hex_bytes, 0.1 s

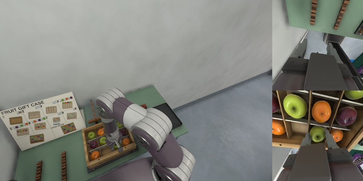R -131 827 298, 0 100 0, 72 0 69, 51. L -492 716 34, 0 100 0, 92 0 40, 70. Base. Camera 884, 0 72 69, 100 0 0

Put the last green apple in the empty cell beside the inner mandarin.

8008008008008008004C9800800800800800800423800800800
